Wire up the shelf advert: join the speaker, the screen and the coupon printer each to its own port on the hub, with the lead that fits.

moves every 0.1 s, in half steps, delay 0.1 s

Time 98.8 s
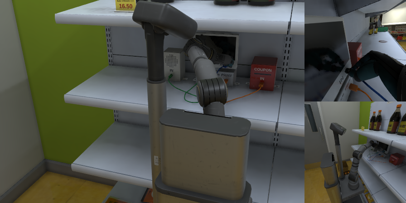C525 R574622599530564570592500460000t526532602i513551605m505538552e541609498

R500500496t487517493i504477489
R498500490t487514494i504479491
R496498485t490515494i504481492
R496500485t496516494i502482493
R497498488t501515495i500483493
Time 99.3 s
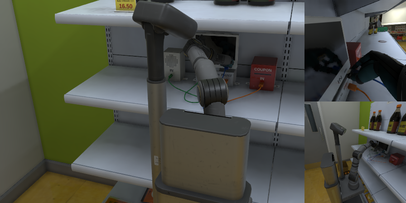C525 R573623597531564570592500460004t512528604i516551606m505538552e541609497

R499500493t507513496i494486494
Rt510514496i500486494
R501500498t509515496i502487496
Rt506515496i502488496
hold
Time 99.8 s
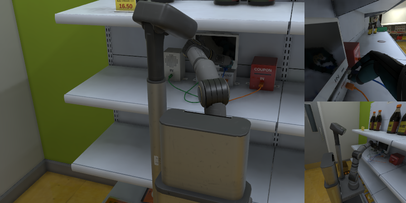C525 R572622596530564570592500460006t513526604i513550605m505538552e542608495

hold
Rt500514495
hold
R505502494499502502500
R513510482499506502500
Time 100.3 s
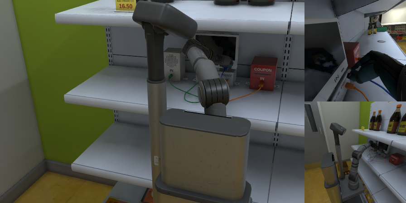C525 R572622596530564570592500460005t514527605i513551606m505538552e542608495

R523526469499510502500
R533548460500516500500
R537570462499518502500t500513496
R537586471499518502500
R529582484499514502500
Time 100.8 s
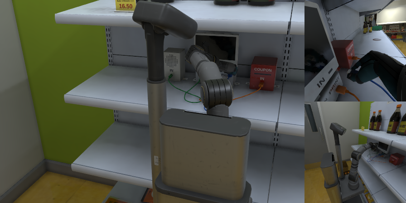C525 R577630589536564568588501453005t514527604i513551606m505538552e544607491

R519566493
R509546500500504500500
R504534500
R502526501
R502518501
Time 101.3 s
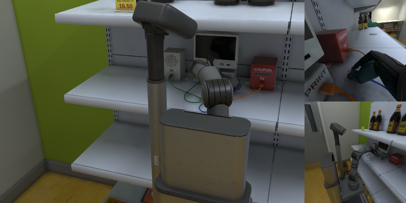C525 R581644587540564565585501447005t513527604i513551606m505538552e544607491

R502510501t500507498i501493498
Rt501500500i500499500
Rt500499500i500501500
Rt500499500i500502500
Rt500498500i500502500
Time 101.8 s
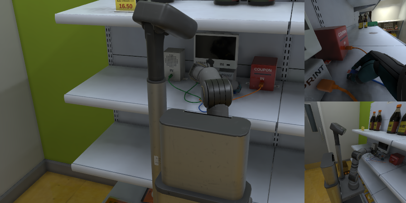C525 R581646587540565565585501447008t514525605i513552606m505538552e544607492

Rt500497500i500503500
Rt500494500i500507500m500499504
Rm500500504
Rt499497500i500504500m500499504
Rm500499506
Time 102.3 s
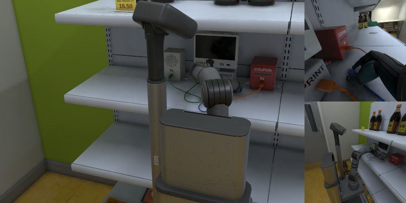C525 R581646587540565565585501447015t513520605i513559606m505538555e544607492

Rm500499506
hold
R501498498
R500492496m500500501
R492486490
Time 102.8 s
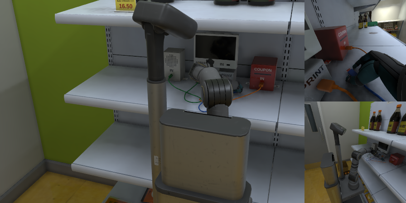C525 R581646587540565565585501447017t513519605i513560606m505537562e544607492

R481480485500502500500
R467474476500504500500
R455470469500506500500
R454470466
R464476473500504500500
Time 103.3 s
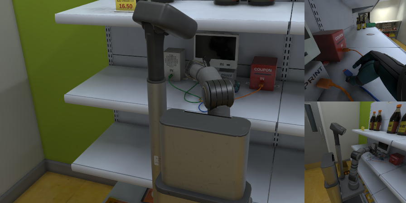C525 R576642583541564564584501446017t513519605i513560606m505536562e544607488

R479486484
hold
R496498498
hold
hold
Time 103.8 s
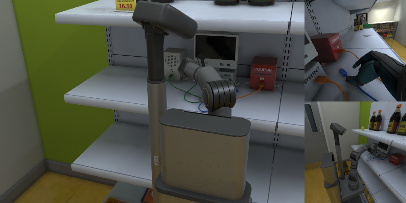C525 R571639579542564564583501444017t513519605i513560606m505536562e545606486

hold
R504498502494494495500
R505494502487486490500
R507492503478472486500
R509490504471460482500
R511490505466450483500
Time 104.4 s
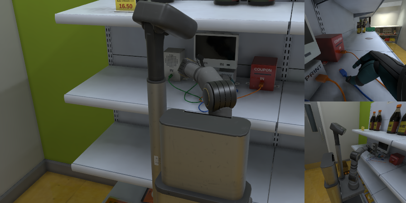C525 R571638580541567563587493451017t513519605i513560606m505536562e545606485

R511488505467444485500
R513490506468440488500e536502450
R514492504468438488500
R513494506471438487500
R513492506472438485500
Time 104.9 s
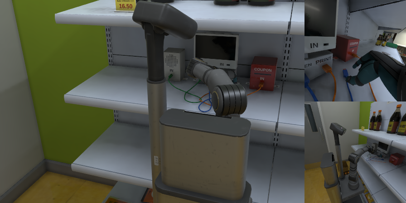C525 R573636581523578558597475495017t513519605i513560606m505536562e551606476

R512492508474438484500
R514494508474438484500
R512494508475438482500
R512494508475438482500e538510480
R512494508478436481500
